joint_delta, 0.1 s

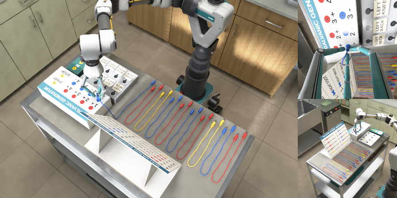R joints 105 30 -85 82 93 -93 -94, 724 -133 143, 12 6 -99, -83 56 -7, 17, tips 0 -15 199, 13 7 199, -13 7 199. Torso joints 274. Base. Camera 1078 501 1157, -41 -36 -84, -67 74 1

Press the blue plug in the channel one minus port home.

R499499500497499501498493t500504500i496498500m504498500 B500500500
